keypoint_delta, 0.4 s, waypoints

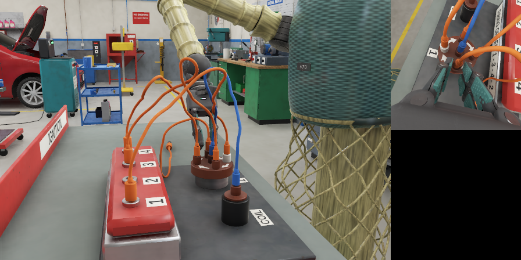R 32 274 920, 11 83 -55, -98 0 -20, 25. Base. Camera 384, 0 25 97, 100 0 0

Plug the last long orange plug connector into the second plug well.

R490458531497505506497505507 B500500500
